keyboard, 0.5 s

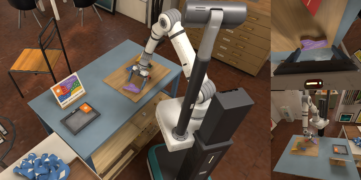R -1 1070 1030, -34 86 -39, 76 0 -65, 110. Base. Camera 1138, 0 74 67, 100 0 0

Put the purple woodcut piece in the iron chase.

> a7 f25 s9
